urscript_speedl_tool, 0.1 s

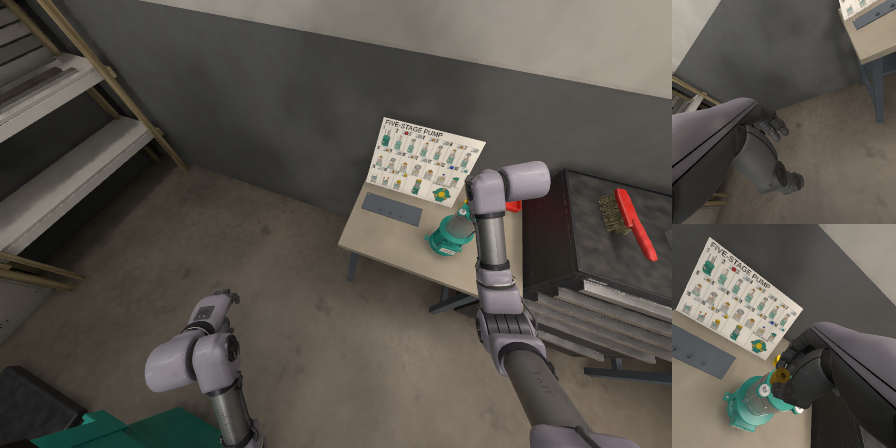R 408 547 394, 0 100 0, 45 0 89, 17, tips 15 31 124, 22 63 125, 5 63 125, -12 42 56, -28 39 52. L -286 659 81, -5 100 -2, 12 -1 -99, 60, tips 15 -10 125, 24 -84 126, 5 -84 125, -14 -85 122, -36 -84 109. Base. Camera 1643, 0 87 49, 100 0 0

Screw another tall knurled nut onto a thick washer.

speedl(in_tool([-0.005, 0.001, -0.001, 0.00, 0.00, 0.04]), a=5) # right
rq_move(247) # right
set_thumb([0.000, 0.000, 0.000]) # right
set_index([0.000, 0.000, 0.000]) # right
set_middle([0.000, 0.000, 0.000]) # right
set_ring([0.000, 0.000, 0.000]) # right
set_little([0.000, 0.000, 0.000]) # right
speedl(in_tool([0.000, 0.000, 0.000, 0.00, 0.00, 0.00]), a=5) # left
rq_move(96) # left
set_thumb([0.000, 0.000, 0.000]) # left
set_index([0.000, 0.000, 0.000]) # left
set_middle([0.000, 0.000, 0.000]) # left
set_ring([0.000, 0.000, 0.000]) # left
set_little([0.000, 0.000, 0.000]) # left
set_base([0.000, 0.000, 0.00])
